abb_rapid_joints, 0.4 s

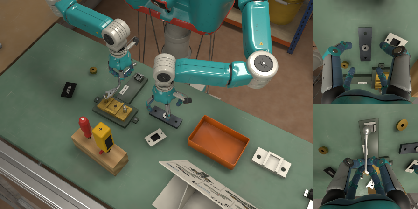R joints 79 23 -64 92 80 -97 46, 426 -17 108, 1 0 -100, 82 57 1, 6, tips 0 -10 122, 10 0 122, 0 10 122, -9 0 122. L joints 67 44 -60 100 -102 95 107, 456 173 79, 0 0 -100, 75 66 0, 84, tips 0 49 124, 49 0 124, 0 -48 124, -49 0 124. Torso joints 469. Base. Camera 1050 482 1130, -47 -27 -84, -48 88 -2
T_ROB_R: MoveAbsJ [78.8,23.0,-64.5,91.7,79.6,-97.0,46.5], vmax, fine, tool0;
T_ROB_R: g_MoveTo 6.2;
T_ROB_R: Set_thumb [0.0,-9.6,121.6];
T_ROB_R: Set_index [9.9,0.0,122.0];
T_ROB_R: Set_middle [0.0,10.0,122.4];
T_ROB_R: Set_ring [-8.9,0.0,122.4];
T_ROB_L: MoveAbsJ [66.9,44.3,-60.2,100.4,-101.6,95.3,107.1], vmax, fine, tool0;
T_ROB_L: g_MoveTo 84.2;
T_ROB_L: Set_thumb [0.0,49.3,123.7];
T_ROB_L: Set_index [48.6,0.0,123.7];
T_ROB_L: Set_middle [0.0,-48.3,123.8];
T_ROB_L: Set_ring [-48.7,0.0,123.7];
Set_torso [469.2];
Set_base [0.0,0.0,0.0];

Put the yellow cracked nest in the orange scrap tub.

T_ROB_R: MoveAbsJ [73.7,37.6,-61.2,104.3,81.8,-98.3,43.6], vmax, fine, tool0;
T_ROB_R: g_MoveTo 0.0;
T_ROB_R: Set_thumb [0.0,3.6,113.2];
T_ROB_R: Set_index [-11.1,0.0,108.1];
T_ROB_R: Set_middle [0.0,-11.6,107.6];
T_ROB_R: Set_ring [12.9,0.0,107.5];
T_ROB_L: MoveAbsJ [73.3,37.2,-60.0,93.5,-100.0,98.2,109.2], vmax, fine, tool0;
T_ROB_L: g_MoveTo 98.8;
T_ROB_L: Set_thumb [0.0,56.0,123.7];
T_ROB_L: Set_index [56.5,0.0,123.4];
T_ROB_L: Set_middle [0.0,-56.3,123.6];
T_ROB_L: Set_ring [-55.9,0.0,123.5];
